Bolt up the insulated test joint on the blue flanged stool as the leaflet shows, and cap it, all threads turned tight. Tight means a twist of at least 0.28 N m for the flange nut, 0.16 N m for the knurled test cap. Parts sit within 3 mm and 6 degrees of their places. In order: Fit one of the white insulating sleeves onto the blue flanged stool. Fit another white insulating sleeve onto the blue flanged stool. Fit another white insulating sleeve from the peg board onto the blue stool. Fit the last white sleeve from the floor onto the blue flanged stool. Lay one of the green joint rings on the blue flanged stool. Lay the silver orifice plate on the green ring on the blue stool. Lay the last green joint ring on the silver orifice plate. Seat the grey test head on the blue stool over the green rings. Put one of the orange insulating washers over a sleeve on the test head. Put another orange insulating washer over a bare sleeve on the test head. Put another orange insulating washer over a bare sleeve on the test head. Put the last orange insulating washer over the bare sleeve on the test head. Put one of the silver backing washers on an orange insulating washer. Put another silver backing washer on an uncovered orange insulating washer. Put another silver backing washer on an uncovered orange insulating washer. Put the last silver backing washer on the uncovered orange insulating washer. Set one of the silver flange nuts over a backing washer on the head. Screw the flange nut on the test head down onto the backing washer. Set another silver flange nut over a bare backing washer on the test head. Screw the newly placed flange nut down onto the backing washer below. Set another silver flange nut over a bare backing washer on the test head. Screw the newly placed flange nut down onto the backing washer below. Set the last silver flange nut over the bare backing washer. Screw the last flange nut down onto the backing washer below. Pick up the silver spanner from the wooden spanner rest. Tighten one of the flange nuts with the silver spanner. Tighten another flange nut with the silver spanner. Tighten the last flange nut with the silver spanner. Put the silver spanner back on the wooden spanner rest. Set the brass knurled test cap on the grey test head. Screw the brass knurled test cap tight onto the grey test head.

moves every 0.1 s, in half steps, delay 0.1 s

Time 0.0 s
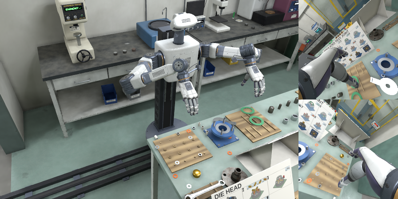C537 R550698493500600500539500408096t515488623i521606624m504606625r487607622l472604602e468688533 L641696525500600500461500592096t515512623i521394624m504394625r487393622l472396602e674685608

hold
R500496500 L500496500
R500486500e500486500 L500486500e500486500
R500472500e500472500 L500472500e500472500
R500458500e500458500 L500458500e500458500
R499450502e502452501 L499450502e499452497
R500442500e503448499 L500442500e498448499
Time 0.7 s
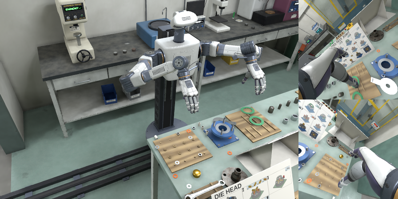C537 R550692493500600500539500408096t515488623i521606624m504606625r487607622l472604602e469681533 L641689525500600500461500592096t515512623i521394624m504394625r487393622l472396602e674678608

R500446500e503450499 L500446500e498450499
R500456500e500456500 L500456500e500456500
R500458500e500456500 L500458500e500458500
R500460500e500458500 L500460500e500458500
R500458500e500458500 L500458500e500458500
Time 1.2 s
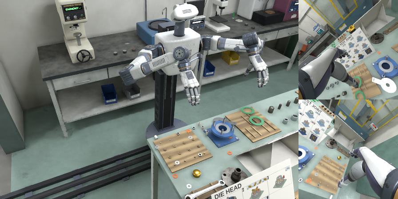C537 R550680493500600500538500408096t515488623i521606624m504606625r487607622l472604602e469670533 L641677525500600500461500592096t515512623i521394624m504394625r487393622l472396602e673666608

R500456500e500458500 L500456500e500456500
R500456500e500456500 L500454500e500456500
R500458500e500458500 L500458500e500458500
R500460500e500458500 L500460500e500460500
R500460500e500460500 L500462500e500460500
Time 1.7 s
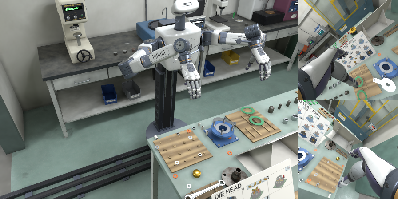C537 R550669493500600500539500408096t515488623i521606624m504606625r487607622l472604602e469659533 L641667525500600500461500592096t515512623i521394624m504394625r487393622l472396602e673656608

R500462500e500460500 L500462500e500460500
R500462500e500460500 L500462500e500460500
R500470500e497464501 L500468500e502464501
R500480500e497474501 L500480500e504474502
hold
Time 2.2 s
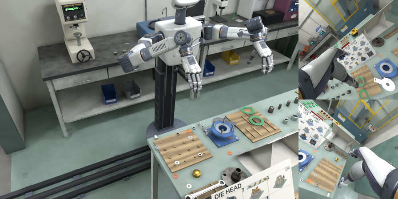C537 R550661493500600500539500408096t515488623i521606624m504606625r487607622l472604602e468651533 L641658525500600500461500592096t515512623i521394624m504394625r487393622l472396602e674647608

hold
hold
hold
hold
B500499500
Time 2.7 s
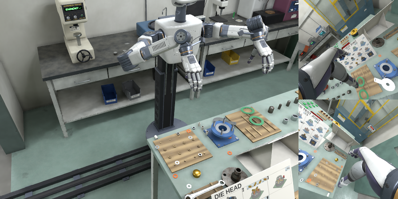C537 R550660493500600500539500408096t515488623i521606624m504606625r487607622l472604602e468650533 L641658525500600500461500592096t515512623i521394624m504394625r487393622l472396602e674647608

B500491500
B500476500
B500460500
B501448500
B501444499
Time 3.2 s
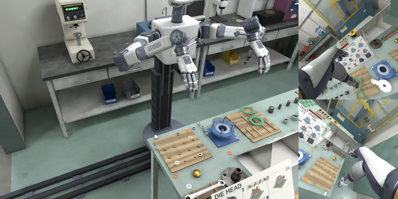C537 R542660490499600500539500408096t515488623i521606624m504606625r487607622l472604602e461650530 L632658521499600500461500592096t515512623i521394624m504394625r487393622l472396602e666647605

B500446499
R504500502 B500456500
B501470501
B500487501
B500499507
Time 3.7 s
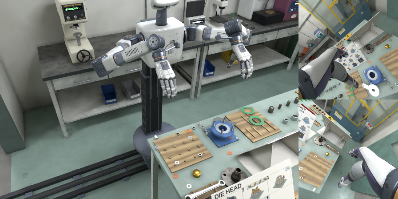C537 R518661480501600500539500408096t515488623i521606624m504606625r487607622l472604602e437650519 L608657511501600500461500592096t515512623i521394624m504394625r487393622l472396602e643647595

B500502520
B500501536
B500500550
B500500561
B500499570
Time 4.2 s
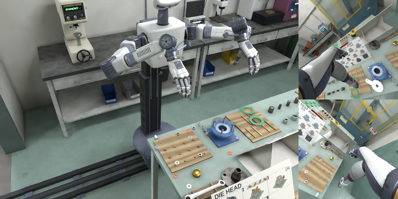C537 R540660482500600500551500414096t515488623i521606624m504606625r487607622l472604602e454650510 L626658525500600500449500586096t515512623i521394624m504394625r487393622l472396602e648647613

B500499575
B500500577
B500500577
B500500572
B500500565
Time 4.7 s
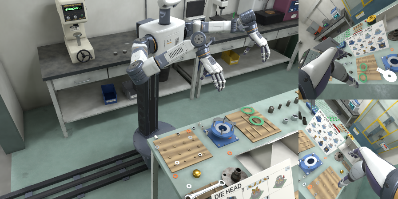C537 R581660495500600500572500430096t515488623i521606624m504606625r487607622l472604602e490650499 L652658560500600500428500569096t515512623i521394624m504394625r487393622l472396602e649647650

B500500553
B500500540
B500500527
hold
hold
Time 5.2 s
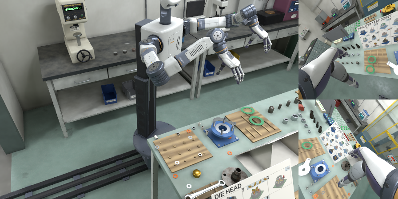C537 R599660505500600500580500440096t515488623i521606624m504606625r487607622l472604602e508650497 L661658578500600500420500559096t515512623i521394624m504394625r487393622l472396602e646647667

hold
hold
hold
hold
hold
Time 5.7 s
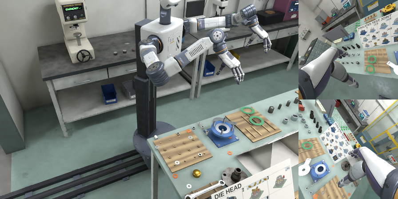C537 R598660505500600500580500440096t515488623i521606624m504606625r487607622l472604602e508650497 L660658578500600500420500560096t515512623i521394624m504394625r487393622l472396602e646647667

L498502499
L498508499500502500500
L496518500499504502500e503520504
L495528502500508504500e503528504
L495538502500510504500e504542502
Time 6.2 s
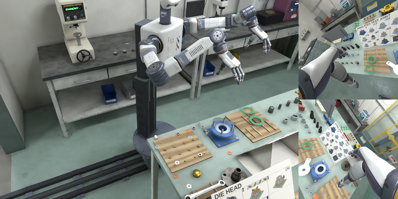C537 R598660505500600500580500440096t515488623i521606624m504606625r487607622l472604602e508650497 L659661578499600500421499562096t515512623i521394624m504394625r487393622l472396602e647650667

L494544504499510506500e503548508
Re500500500 L491552505497512505500e501558512
L487560509497514505500e499566515
L486562511497514507500e497572521
L485568517497514507500e492578521
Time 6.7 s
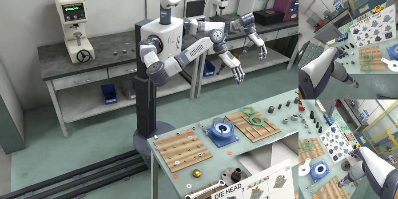C537 R598660505500600500580500440096t515488623i521606624m504606625r487607622l472604602e508650497 L657672579495600499428497569096t515512623i521394624m504394625r487393622l472396602e647661669

L485572522497514507500e488582525
L485574526496514505500e483584532
L484574532496512505500e477584538
L484572539496512505500e471584542
L484570543496510503500e467580546
